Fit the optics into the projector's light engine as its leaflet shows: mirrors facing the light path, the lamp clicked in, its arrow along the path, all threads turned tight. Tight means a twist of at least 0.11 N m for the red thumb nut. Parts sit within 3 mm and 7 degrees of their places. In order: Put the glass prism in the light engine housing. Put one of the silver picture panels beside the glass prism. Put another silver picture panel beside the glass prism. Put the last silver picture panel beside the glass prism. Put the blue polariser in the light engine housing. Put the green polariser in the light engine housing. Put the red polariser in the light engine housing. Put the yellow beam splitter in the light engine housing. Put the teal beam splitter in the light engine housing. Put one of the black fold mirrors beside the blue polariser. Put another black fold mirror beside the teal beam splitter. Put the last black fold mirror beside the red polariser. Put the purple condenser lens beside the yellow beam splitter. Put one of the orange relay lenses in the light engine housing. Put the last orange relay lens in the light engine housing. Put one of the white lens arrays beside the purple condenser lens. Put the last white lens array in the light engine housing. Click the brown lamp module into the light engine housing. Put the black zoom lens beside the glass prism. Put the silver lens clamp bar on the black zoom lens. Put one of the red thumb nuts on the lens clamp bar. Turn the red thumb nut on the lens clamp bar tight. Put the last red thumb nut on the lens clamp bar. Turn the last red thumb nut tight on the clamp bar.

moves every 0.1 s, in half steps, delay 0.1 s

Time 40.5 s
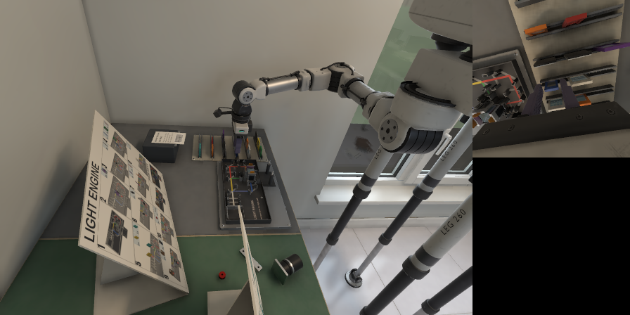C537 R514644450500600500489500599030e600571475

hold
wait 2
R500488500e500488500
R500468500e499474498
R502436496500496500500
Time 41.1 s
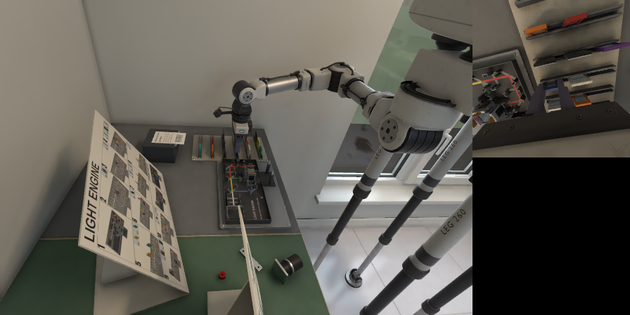C537 R514643450500600500489500599025e600571475

R504406488500488500500
R510402465500464500500
R522438432501430497500e495468496
R527474407501406497500e489486498
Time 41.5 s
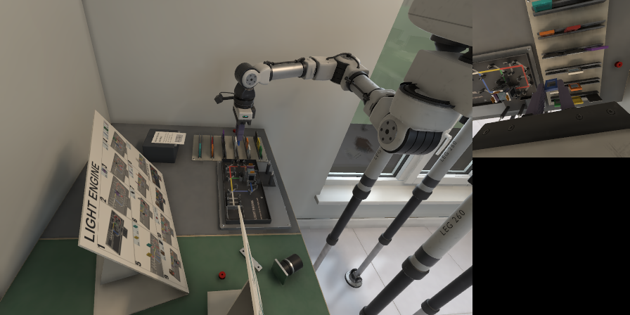C537 R515626447499600500478500598025e601563475

R529492399499398498500e484500498
R531500398499398498500e480510499
R531502398499398498500e471506496
R530504401500400500500e463504491
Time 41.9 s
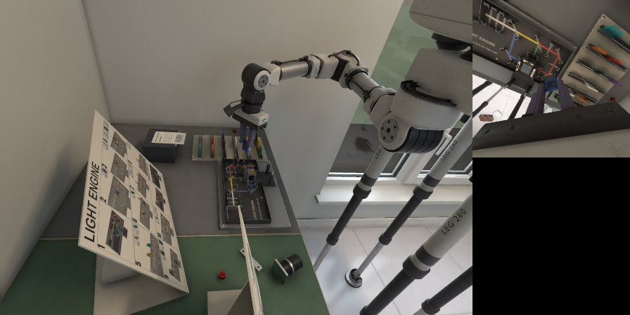C537 R521623427500600500421500561025e598561474

R528506405500404500500e461508492
R522518425499424498500e465516494
R512534453499452498500
R506536479497478499500
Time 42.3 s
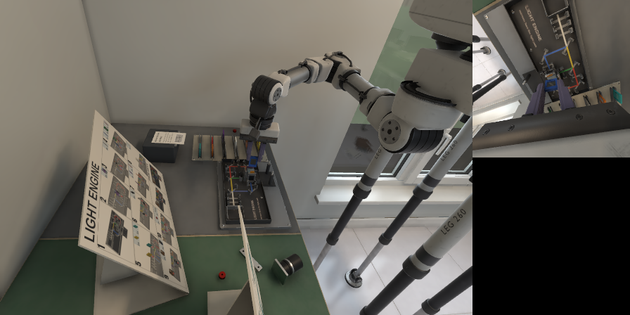C537 R526624408500600500400500499025e590563472

R503522493498492501500
hold
hold
hold
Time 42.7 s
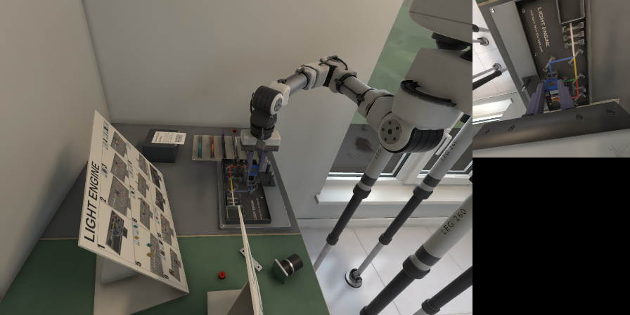C537 R527629406500600499401500489025e588566472

hold
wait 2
R500516500
R498532501
R497538499
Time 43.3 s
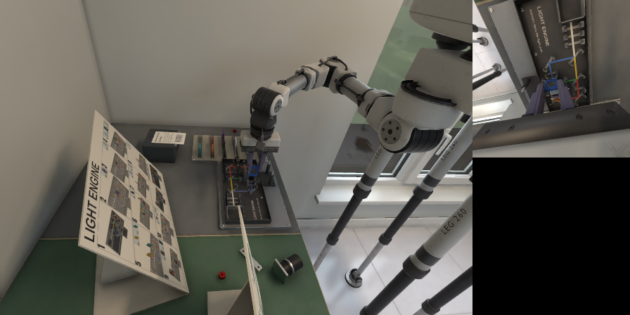C537 R527631406500600500401500489025e588567472

R499534498
R500528500
R501524502
R500522500
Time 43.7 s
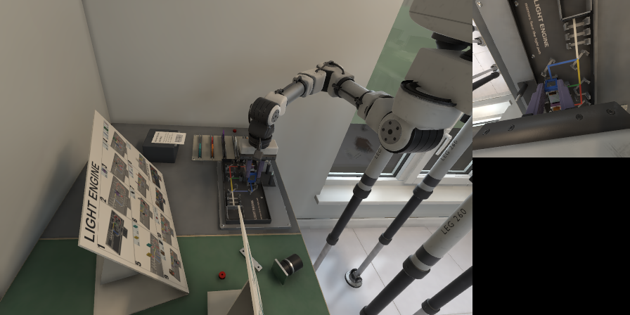C537 R527638406500600499401500489025e588571472

R500520500e496500498
R500512500e496498498
hold
hold
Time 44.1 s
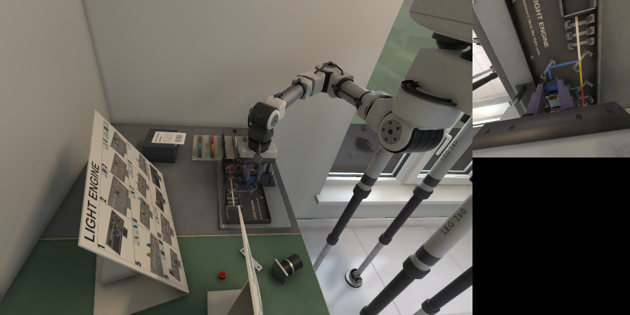C537 R527641405500600499401500489025e587571472

hold
R500504500500502500510
hold
hold
hold
